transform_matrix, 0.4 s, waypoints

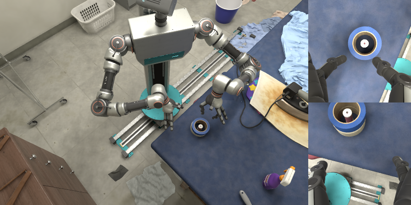R 470 -9 882, 36 41 -84, 75 -66 0, 126, tips 0 -74 145, 23 103 129, 0 72 147, -23 103 129. L 528 167 931, 32 -23 -92, -68 -73 -6, 49, tips 0 34 145, 23 -97 134, 0 -33 146, -23 -100 131. Base. Camera 934 -221 2006, -47 8 -88, 23 97 -4
right matrix: 0.556 0.748 0.361 0.470 0.627 -0.663 0.408 -0.009 0.545 -0.001 -0.838 0.882; gripper: 0.126; thumb: 0.000 -0.074 0.145; index: 0.023 0.103 0.129; middle: 0.000 0.072 0.147; ring: -0.023 0.103 0.129
left matrix: 0.660 -0.679 0.321 0.528 -0.642 -0.732 -0.228 0.167 0.390 -0.055 -0.919 0.931; gripper: 0.049; thumb: 0.000 0.034 0.145; index: 0.023 -0.097 0.134; middle: 0.000 -0.033 0.146; ring: -0.023 -0.100 0.131
base: 0.000 0.000 0.000

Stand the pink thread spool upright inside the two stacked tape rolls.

right matrix: 0.556 0.748 0.362 0.470 0.627 -0.664 0.407 -0.009 0.545 0.000 -0.839 0.882; thumb: 0.000 -0.073 0.145; index: 0.023 0.103 0.130; middle: 0.000 0.071 0.147
left matrix: 0.735 -0.534 0.418 0.503 -0.467 -0.846 -0.257 0.202 0.491 -0.006 -0.871 0.961; gripper: 0.063; thumb: 0.000 0.040 0.145; index: 0.023 -0.102 0.129; middle: 0.000 -0.039 0.146; ring: -0.023 -0.102 0.129
